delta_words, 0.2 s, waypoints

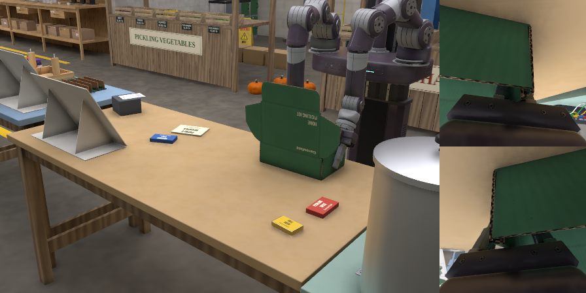R 198 627 1599, -38 82 -43, 76 2 -65, 66. L 384 627 1443, -35 83 -43, 76 -2 -65, 17. Base. Camera 662, 0 36 93, 100 0 0

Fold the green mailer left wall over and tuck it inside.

R down 4 away 1 tipaway 0 L down 15 tipnear 1 close 2 B500500500
